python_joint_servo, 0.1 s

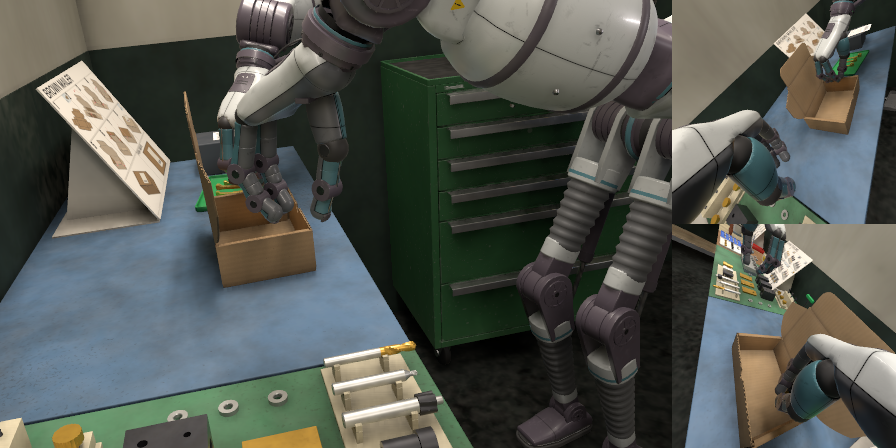R joints 97 33 -91 92 64 -49 27, 784 4 958, -1 -1 -100, 77 63 -1, 1, tips 22 46 153, 30 63 154, 6 73 155. L joints 69 37 -23 73 70 -85 -39, 838 355 1029, -1 0 -100, -64 77 1, 27, tips 21 -34 153, 30 -82 154, 6 -82 155. Torso joints 515. Base. Camera 1034 920 1243, -36 -85 -38, -91 41 -9
right.servo_j([1.686, 0.576, -1.594, 1.600, 1.126, -0.858, 0.468])
right.gripper.move(0.001)
right.move_thumb(0.022, 0.046, 0.153)
right.move_index(0.030, 0.063, 0.154)
right.move_middle(0.006, 0.073, 0.155)
left.servo_j([1.198, 0.648, -0.408, 1.276, 1.213, -1.481, -0.675])
left.gripper.move(0.027)
left.move_thumb(0.021, -0.034, 0.153)
left.move_index(0.030, -0.082, 0.154)
left.move_middle(0.006, -0.082, 0.155)
torso.move(0.515)
base.move(0.000, 0.000, 0.000)

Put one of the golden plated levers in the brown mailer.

right.servo_j([1.682, 0.556, -1.592, 1.585, 1.109, -0.853, 0.480])
right.gripper.move(0.000)
right.move_thumb(0.022, 0.056, 0.150)
right.move_index(0.029, 0.060, 0.153)
right.move_middle(0.006, 0.066, 0.152)
left.servo_j([1.196, 0.649, -0.407, 1.284, 1.212, -1.480, -0.670])
left.move_thumb(0.022, -0.034, 0.153)
